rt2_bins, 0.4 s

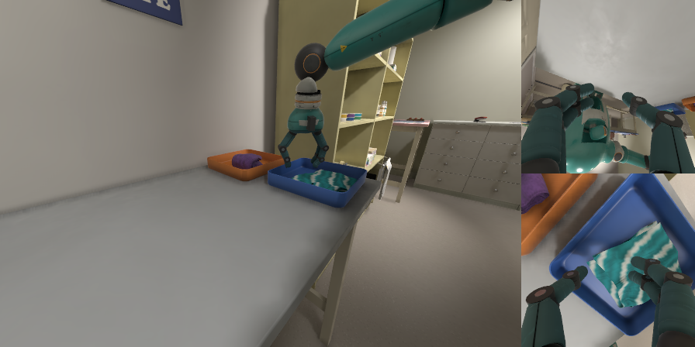R 414 -488 67, 11 -15 -98, -64 -77 5, 60, tips 0 -38 145, 12 40 147, -12 37 147. L 557 249 199, -48 -35 -80, 61 -80 -2, 40, tips 0 29 145, 12 -28 147, -12 -29 147. Base. Head -46 20. Camera 167 -67 203, 65 -68 -34, -72 -70 0

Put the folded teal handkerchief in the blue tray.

0 126 131 128 127 126 72 161 128 136 127 128 122 127 128 121 127 128 128 128 128 128 128 174 128 128 128 128 128 128 128 128 128 128 128 128 128 128
